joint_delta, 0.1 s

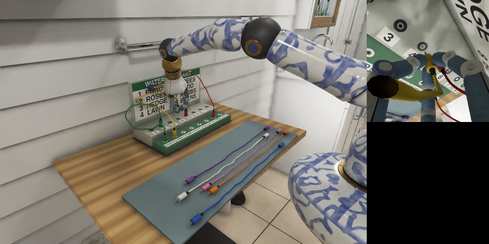R joints -30 60 -26 48 8 68 72, 693 160 103, 18 -22 -96, 53 -80 28, 8, tips 0 -11 146, 13 7 147, -10 6 146. Torso joints 516. Base. Camera -53 631 446, 76 -50 -42, -56 -83 -1

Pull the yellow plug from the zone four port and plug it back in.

R509513508491507499496492t501507496i480491488m515497492 B500500500
